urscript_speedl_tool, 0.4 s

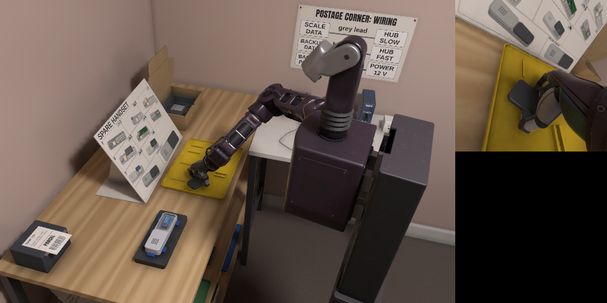R -74 997 1120, 0 100 0, -71 0 71, 28, tips 14 12 91, 13 68 92, 5 37 55, -8 34 50, -18 33 45. Base. Camera 1003, 2 60 80, 100 -4 0

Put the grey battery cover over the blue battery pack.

speedl(in_tool([0.036, -0.013, -0.124, -0.41, 0.12, -0.10]), a=5)
rq_move(214)
set_thumb([0.000, 0.000, 0.000])
set_index([0.000, 0.000, 0.000])
set_middle([0.000, 0.003, -0.005])
set_ring([0.000, 0.002, -0.003])
set_little([-0.001, 0.003, -0.002])
set_base([0.000, 0.000, 0.000])
